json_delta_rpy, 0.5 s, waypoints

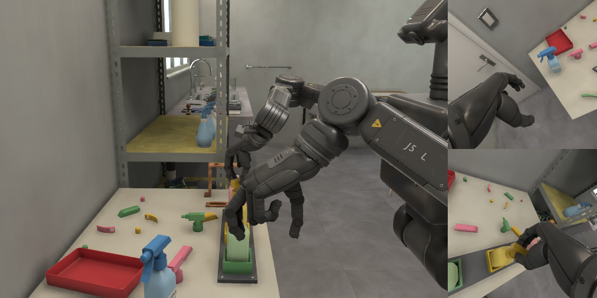R 468 -157 199, 0 -1 -100, 71 -70 0, 15, tips 16 31 124, 24 61 125, 6 61 125, -10 42 56, -22 42 51. L 429 329 292, 0 0 -100, -100 0 0, 68, tips 15 -5 124, 24 -88 125, 6 -89 125, -10 -40 66, -22 -39 59. Base. Camera 485 856 564, 2 -96 -26, -100 -2 0

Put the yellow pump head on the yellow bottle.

{"right": {"position": {"x": 0.6, "y": 0.9, "z": 21.7}, "rotation": {"roll": -0.1, "pitch": 0.2, "yaw": 28.2}, "grip": 0.36, "thumb": {"thumb_x": -0.1, "thumb_y": -9.9, "thumb_z": 0.0}, "index": {"index_x": 0.0, "index_y": 11.5, "index_z": -0.1}, "middle": {"middle_x": 0.0, "middle_y": 11.6, "middle_z": 0.0}, "ring": {"ring_x": 0.0, "ring_y": -0.5, "ring_z": 3.5}, "little": {"little_x": 0.0, "little_y": -1.0, "little_z": 3.0}}, "left": {"position": {"x": 0.2, "y": -0.3, "z": 0.0}, "rotation": {"roll": 0.1, "pitch": -0.1, "yaw": 0.0}, "thumb": {"thumb_x": 0.0, "thumb_y": -0.3, "thumb_z": 0.0}, "index": {"index_x": 0.0, "index_y": -0.2, "index_z": 0.0}, "middle": {"middle_x": 0.0, "middle_y": -0.2, "middle_z": 0.0}, "ring": {"ring_x": 0.0, "ring_y": 0.3, "ring_z": -0.5}, "little": {"little_x": 0.2, "little_y": 0.0, "little_z": 0.0}}, "base": {"forward": 0.1, "left": 0.0, "turn_left": 0.0}}
